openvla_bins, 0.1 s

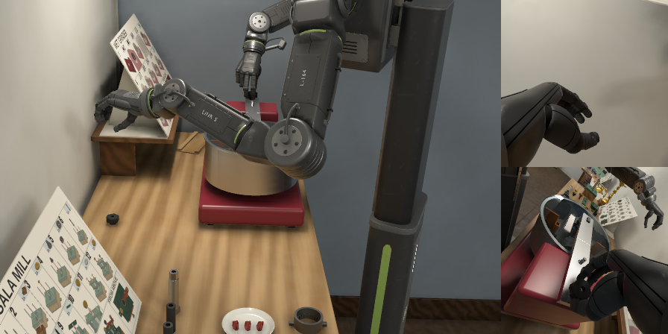R 4 -214 1842, -4 91 41, -25 39 -89, 23, tips 13 23 104, 21 59 105, 4 59 104, -8 34 53, -18 33 48. L -309 -100 1406, -57 64 52, 73 69 -5, 22, tips 12 -22 104, 18 -57 106, 3 -57 106, -11 -58 102, -23 -59 92. Base. Camera 795, 5 -91 -40

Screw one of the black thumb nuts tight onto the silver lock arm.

128 128 128 126 162 143 26 128 128 128 128 128 128 128 128 128 128 128 128 128 128 128 128 128 128 128 128 128 71 128 128 128 128 128 128 128 128 128 128 128 128 128 128 128 128 128 128
